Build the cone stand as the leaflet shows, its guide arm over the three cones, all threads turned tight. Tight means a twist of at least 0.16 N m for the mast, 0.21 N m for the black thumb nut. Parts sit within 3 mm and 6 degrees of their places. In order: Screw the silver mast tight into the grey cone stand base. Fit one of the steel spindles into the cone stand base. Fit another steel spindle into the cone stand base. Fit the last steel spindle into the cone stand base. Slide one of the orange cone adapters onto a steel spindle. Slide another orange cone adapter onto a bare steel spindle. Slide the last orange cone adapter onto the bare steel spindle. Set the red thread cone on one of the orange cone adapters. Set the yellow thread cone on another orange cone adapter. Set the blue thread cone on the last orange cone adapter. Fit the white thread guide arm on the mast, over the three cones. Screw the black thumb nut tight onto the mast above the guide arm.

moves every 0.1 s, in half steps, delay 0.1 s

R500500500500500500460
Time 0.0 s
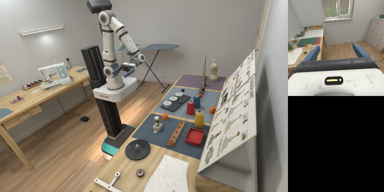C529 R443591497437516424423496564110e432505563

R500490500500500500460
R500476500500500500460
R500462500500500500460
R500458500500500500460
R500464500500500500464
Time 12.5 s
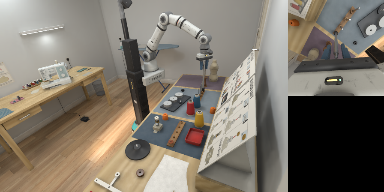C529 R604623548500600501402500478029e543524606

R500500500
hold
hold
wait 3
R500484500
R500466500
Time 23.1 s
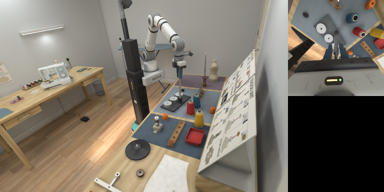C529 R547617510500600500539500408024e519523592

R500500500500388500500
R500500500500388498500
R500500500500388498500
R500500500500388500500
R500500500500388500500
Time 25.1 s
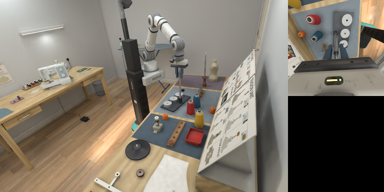C529 R547617510500600500419500558024e519523591

hold
R500500500
hold
hold
R500500500500500500500
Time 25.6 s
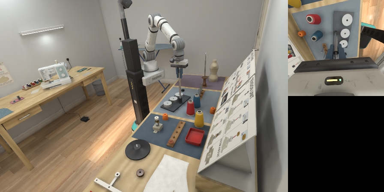C529 R547617510500600500419500558014e519523591

R500500500500502500500
R500500500500536500500
R500500500500578500500
R500500500500604500500
R498500500500610502500
R498500500500612502500
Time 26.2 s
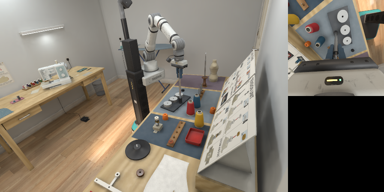C529 R547617510500600500451500587013e519523592

R498500502502614502500
R498500502502614502500
R498500502502612502500
R497500503502612502500
R497500503502612502500
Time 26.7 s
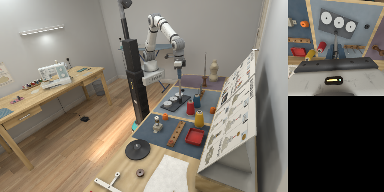C529 R547617510500600499545501589013e519523592

R499500504502612502500
R499500504502612500500
R499500504502612500500
R501500506502612500500
R501500506502612500500
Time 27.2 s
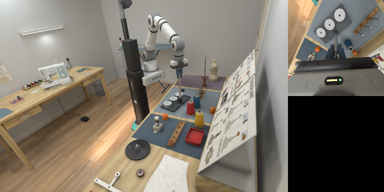C529 R547617510500600499599500512013e519523591

R501500504502612500500
R501500504502614500500
R503500505502614500500
R503500505502612500500
R503500505502612500500
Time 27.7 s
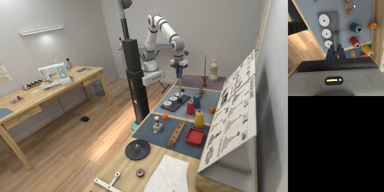C529 R547617510500600499565499424013e519523591

R503500503502612500500
R503500503502612500500
R503500503500612500500
R503500503500612500500
R504500501500612500500
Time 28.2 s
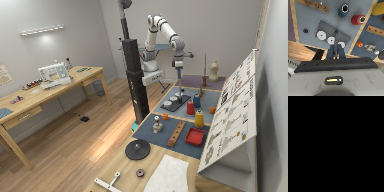C529 R547617510500600499473499404013e519523592

R504500501500610500500
R504500501500578500500
R502500500500536500500
hold
hold
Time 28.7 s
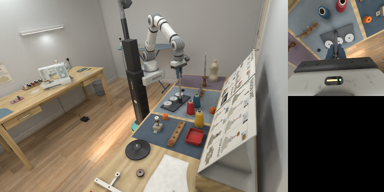C529 R547617510500600499415500447013e519523592

R502500498500500500511
hold
hold
hold
R500500502500496500500
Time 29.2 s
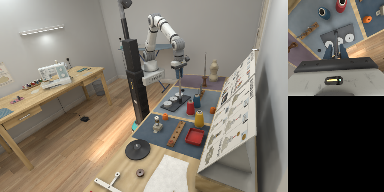C529 R547618510500600499415500448024e519523591

R500500502500464500500
R500500500500422500500
R500498500500396500500
R500498500500388500500
R500500500500388498500
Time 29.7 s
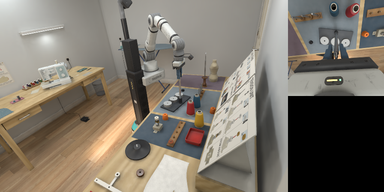C529 R547617510500600499454499411024e519523592

R500500500502388498500
R500500500500388500500
R500500500500386500500
R502500500500386500500
R500500500500388500500
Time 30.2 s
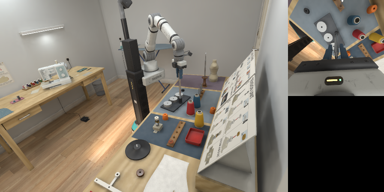C529 R547617510500600500549500413024e519523591

R500500500500388500500
R500498502500388498500
R500500500500388498500
R500500500500388500500
R500500500500388500500
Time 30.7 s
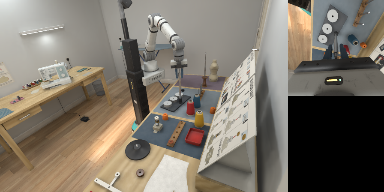C529 R547618510500600500600500492024e519523591

R500498500500388500500
R500500500500388500500
R500500500500388500500
R502500500500388500500
R500500500500386500500
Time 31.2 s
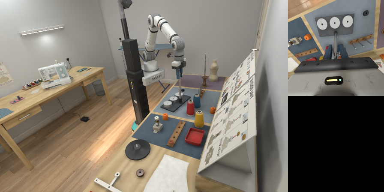C529 R547618510500600500562500578024e519523591

R500500500500386500500
R500500500500388500500
R500500500500388500500
R500500500500388498500
R500498500500388498500
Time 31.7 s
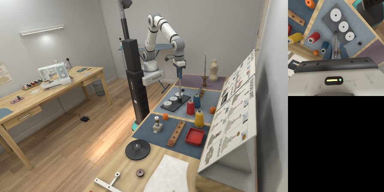C529 R547618510499600500469500595024e519523591

R500498500500390500500
R500500500500422500500
R500500500500464500500
R500500500
R500500500500500500476
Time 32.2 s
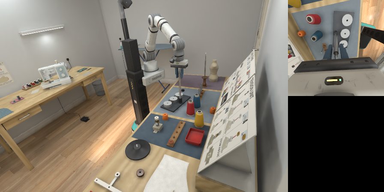C529 R547618510500600500418500557024e519523591

hold
hold
hold
hold
hold
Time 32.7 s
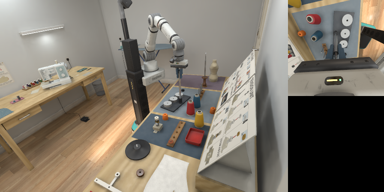C529 R547618510500600500418500557013e519523591

R500498500500504500500
R500498500500536500500
R500498500500578500500
R500500500500604502500
R500500500500612502500
R500500502500612502500
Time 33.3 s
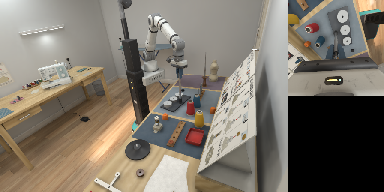C529 R547618510500600500451500587013e519523591

R500498502500612502500
R500498502502612502500
R500498502502612502500
R500498502502612502500
R500500502502612502500
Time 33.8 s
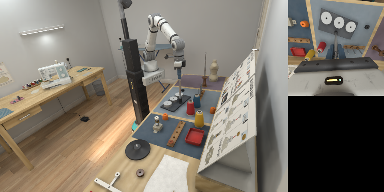C529 R547618510500600499545501589013e519523591

R499500504502614502500
R499500504502614500500
R499500504502612500500
R501500504502612500500
R501500504502612500500
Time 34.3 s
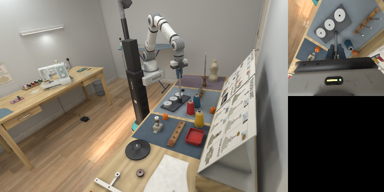C529 R547618510500600499599500512013e519523592

R501498504502612500500
R501498504502612500500
R502498502502614500500
R502500502502614500500
R502500502502612500500
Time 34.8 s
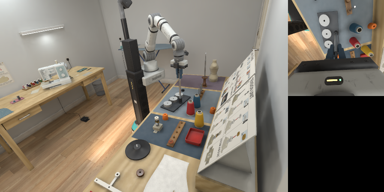C529 R547618510500600499565500424013e519523591

R502500502502612500500
R502500502502612500500
R502500502500612500500
R502498502500612500500
R502498500500614500500
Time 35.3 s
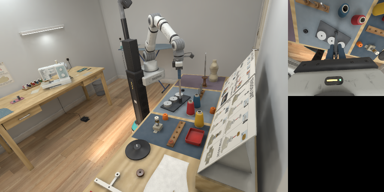C529 R547618510500600499473499404013e519523591

R502498500500610500500
R502498500500578500500
hold
R502498500500508500500
hold
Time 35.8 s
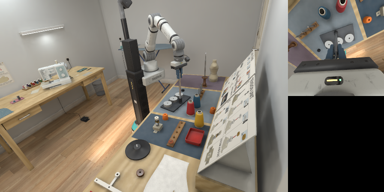C529 R547618510500600499415500447013e519523591

hold
R502498500500500500511
hold
hold
hold
hold
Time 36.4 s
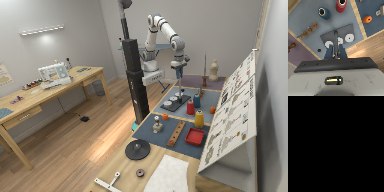C529 R547618510500600499415500448024e519523591

hold
R500500500500482500500
R500500502500442500500
R498500502500408500500
R500500500500392500500
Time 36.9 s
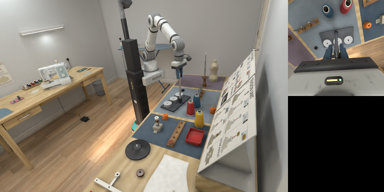C529 R547618510500600499431499428024e519523592

R500500500500388498500
R500500500502386498500
R500500500500388500500
R500500500500388500500
R500500500500388500500
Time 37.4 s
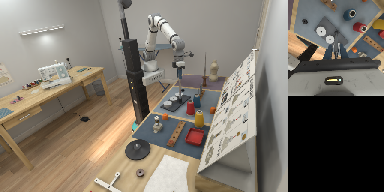C529 R547618510500600500521500402024e519523591

R500500500500388500500
R500500500500388498500
R500500502500386498500
R500498500500388500500
R500498500500388500500
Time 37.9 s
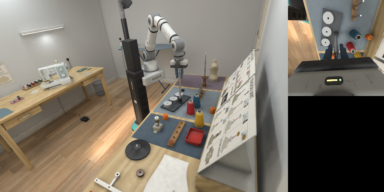C529 R547618510500600500593500463024e519523591

R500500500500388500500
R500500500500388500500
R500500500500388500500
R502500500500388500500
R500500500500388500500
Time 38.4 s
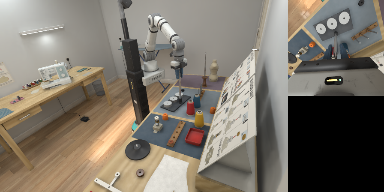C529 R547618510500600500582500557024e519523591

R500500500500386500500
R500500500500386500500
R500500500500388498500
R500500500500388498500
R500498500500388500500
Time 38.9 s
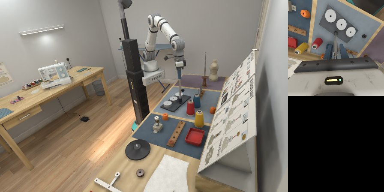C529 R547618510500600500498500600024e519523591

R500498500500388500500
R500500500500388500500
R500500500500404500500
R500500500500444500500
hold
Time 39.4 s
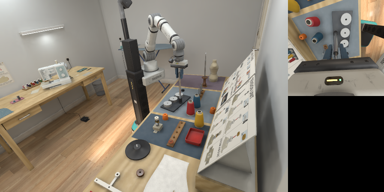C529 R547618510499600500420500560024e519523591

hold
R500500500500500500476
hold
hold
hold
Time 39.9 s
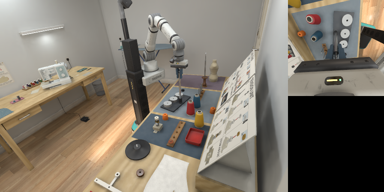C529 R547618510500600500418500558014e519523591

hold
hold
R500500502500516500500
R500500502500556500500
R500500502500594500500
R500500502500610502500
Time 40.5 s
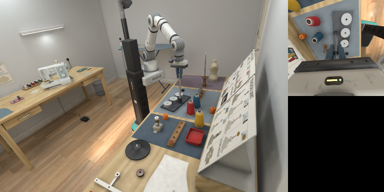C529 R547618510500600500428500570013e519523591

R500500502500612502500
R500500502500612502500
R500500502502614502500
R500500502502614502500
R499500504502612502500
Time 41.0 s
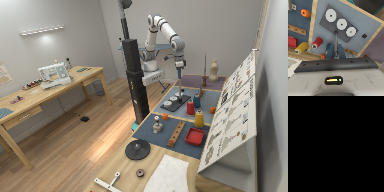C529 R547618510500600499517501598013e519523591

R499500504502612502500
R499500504502612502500
R499500504502612500500
R499500504502612500500
R499500504502614500500
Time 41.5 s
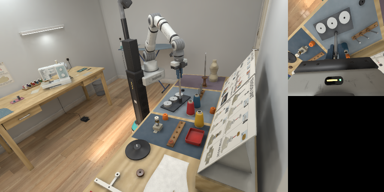C529 R547618510500600499591500540013e519523592

R499500504502614500500
R501500504502612500500
R501500504502612500500
R501500504502612500500
R501500504502612500500
